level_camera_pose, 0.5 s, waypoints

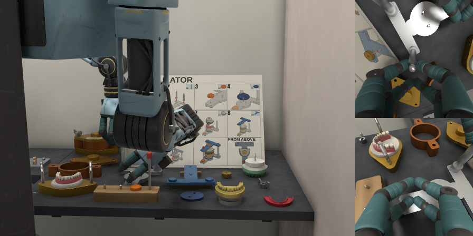R -136 359 1111, -69 66 28, 38 0 93, 0, tips 19 -5 131, 19 8 130, -19 6 129, -19 -7 129. L -178 307 1237, 0 100 0, -59 0 -80, 5, tips 18 9 129, 19 -12 130, -19 -4 130, -19 5 130. Base. Camera 398, 0 19 98, 100 1 0
R466590528431566528538500593000t500500500i500500500m500500500r500500500 L456577559500600500441500420005t500500500i500500500m500500500r500500500 B500500500

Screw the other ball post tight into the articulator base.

R466591527431566528537501593000t500501499i500497498m500499500r500501500 L456576559500600500434500425000t500479488i501538473m500533474r500467474
